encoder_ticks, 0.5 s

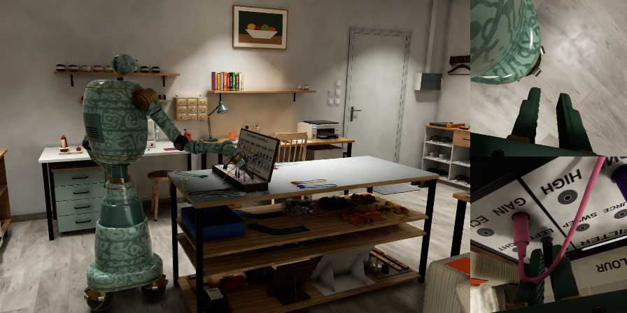R joints 28 20 70 66 21 -68 -13, 364 -739 874, 45 -45 -77, 70 71 -1, 11. L joints -13 10 -16 59 27 -60 26, 105 260 554, -19 0 -98, -1 100 0, 20. Torso joints 420. Base. Camera -1312 -1936 1404, 77 60 -20, 62 -79 1
2371,2279,2843,2795,2290,1275,1897,11,1904,2166,1868,2717,2355,1367,2349,20,420,0,0,2048

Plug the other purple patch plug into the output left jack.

2364,2294,2837,2740,2285,1320,1886,0,1902,2165,1869,2722,2351,1361,2355,20,420,0,0,2048
